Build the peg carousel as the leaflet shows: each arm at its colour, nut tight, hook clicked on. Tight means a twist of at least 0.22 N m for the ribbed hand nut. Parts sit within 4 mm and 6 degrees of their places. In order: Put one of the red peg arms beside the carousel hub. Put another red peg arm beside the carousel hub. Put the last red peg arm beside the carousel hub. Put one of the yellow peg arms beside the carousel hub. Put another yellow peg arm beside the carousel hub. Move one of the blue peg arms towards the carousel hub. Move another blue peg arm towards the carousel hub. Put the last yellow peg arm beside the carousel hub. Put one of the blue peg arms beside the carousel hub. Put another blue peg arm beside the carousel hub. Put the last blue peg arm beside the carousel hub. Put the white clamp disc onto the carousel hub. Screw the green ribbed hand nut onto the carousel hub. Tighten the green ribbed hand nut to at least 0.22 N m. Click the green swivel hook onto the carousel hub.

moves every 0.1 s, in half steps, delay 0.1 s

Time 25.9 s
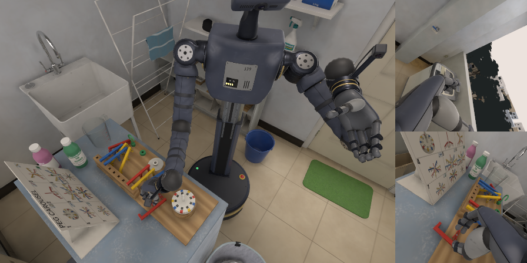C549 R457719343497598482419508558021t515529624i524565626m507565626r490540566l478539559e487686415 L587586327432496427432467565096t515512623i521394624m504394625r487393622l472396602e646646372

R485556496507524498500e487480473
R490568497504512499500e490488485
R496556501500506500500
R499532502
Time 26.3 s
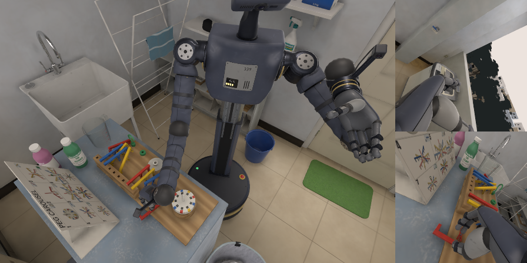C549 R454731342496599488431506573021t515529624i524565626m507565626r490540566l478539559e485681409 L587587326432496427432466565096t515512623i521394624m504394625r487393622l472396602e646646372

R502512501
hold
hold
hold
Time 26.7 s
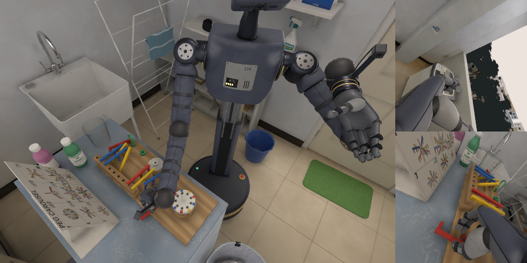C549 R454735342495599487432506573021t515529624i524565626m507565626r490540566l478539559e485681408 L587586327432496427432467565096t515512623i521394624m504394625r487393622l472396602e646646372

R500514500505498505500
R501528498509498511500
R502530499
R502526499
